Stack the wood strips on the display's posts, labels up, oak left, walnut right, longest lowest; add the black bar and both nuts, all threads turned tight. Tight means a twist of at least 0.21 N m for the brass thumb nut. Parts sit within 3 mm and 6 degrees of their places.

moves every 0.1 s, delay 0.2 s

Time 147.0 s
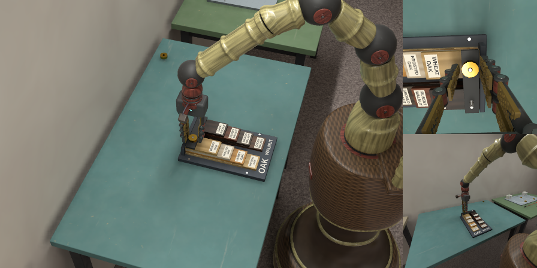C549 R486850552500600500400500507037e573720553

R500498501500439500500
R500498501500438500500
R501499501500438500500
R501498501500439500500
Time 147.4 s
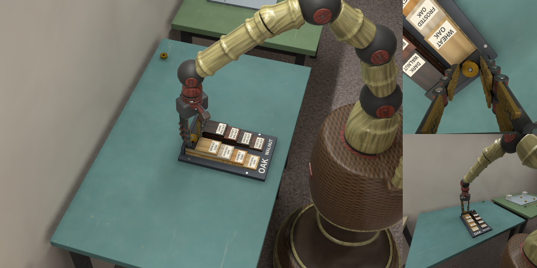C549 R486850552500600500431500427037e573720553

R501498501500439500500
R500498501500438500500
R501499501500438501500
R501499501500438501500
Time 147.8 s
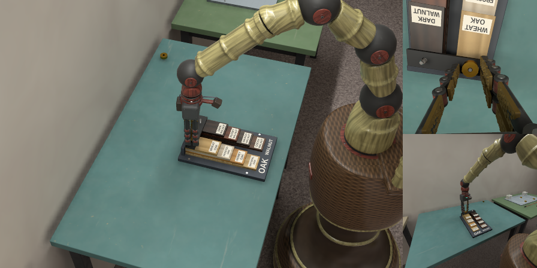C549 R486850552501600500512499401037e573720553

R501498501500439500500
R500498501501439500500
R500498500500438500500
R502499500500438500500
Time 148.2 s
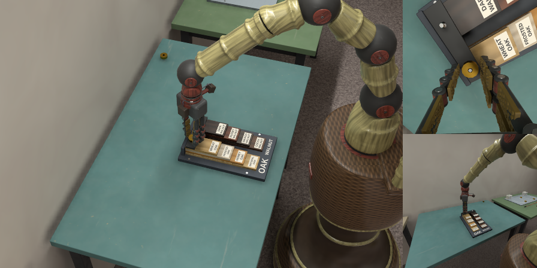C549 R486850552501600500584499446037e573720553

R501498501500439501500
R502498501500439501500
R501498501500438500500
R501498501500438500500
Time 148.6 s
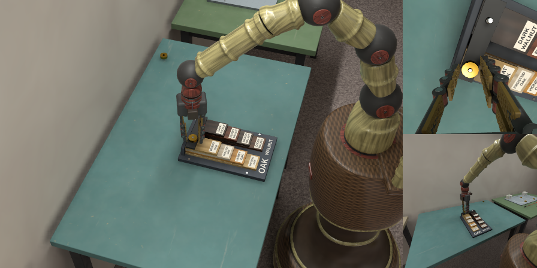C549 R486850552500600500595500531037e573720553

R501499500500440500463
R501498500500450500500
R502498501500463500500
R501498501500480500500
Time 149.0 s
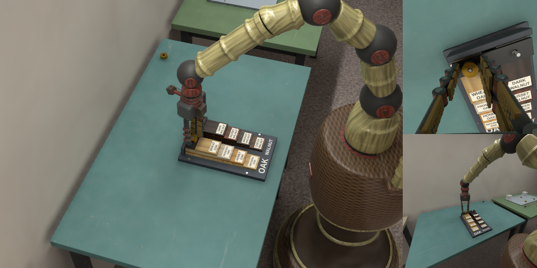C549 R486850551501600500541500591037e573720553

hold
hold
hold
hold
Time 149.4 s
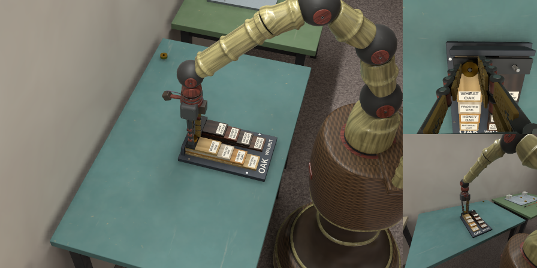C549 R486850552501600500525500597029e573720553

hold
R501499501500512501500
R501499501500527501500
R501499501500543500500
R501499501499555500500
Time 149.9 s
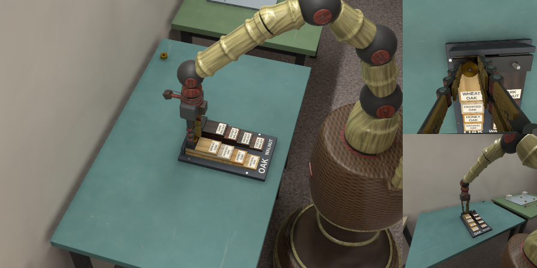C549 R486850552500600500542500591028e573720553

R501499501499561500500
R500499501499561500500
R500499501500561500500
R500499501500562500500
